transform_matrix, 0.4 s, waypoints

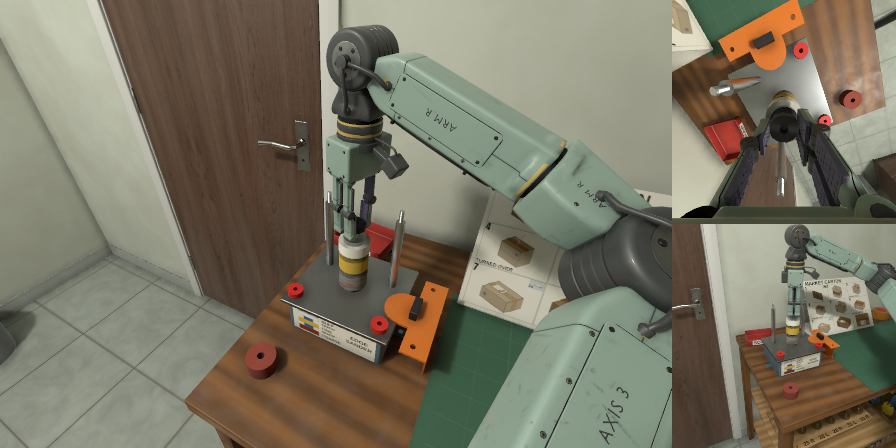R 660 166 236, 0 0 -100, -87 49 0, 33. Base. Head 22 35. Camera 238 33 544, 76 30 -58, 37 -93 0
matrix: -0.495 -0.869 0.000 0.660 -0.869 0.495 0.003 0.166 -0.003 0.001 -1.000 0.236; gripper: 0.033
base: 0.000 0.000 0.000
head: 0.379 0.618

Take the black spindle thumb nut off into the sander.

matrix: -0.772 -0.635 0.002 0.645 -0.635 0.772 0.003 0.168 -0.003 0.001 -1.000 0.266; gripper: 0.030
head: 0.377 0.618
